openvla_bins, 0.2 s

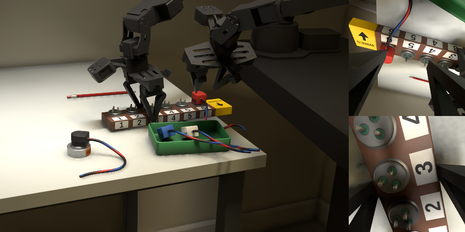R -62 -7 1195, 8 91 40, 44 33 -83, 60. L 67 -64 1147, -27 57 77, -90 13 -41, 45. Camera 451, 3 -93 -36

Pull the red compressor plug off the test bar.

128 127 130 128 142 132 213 137 123 160 143 140 142 172
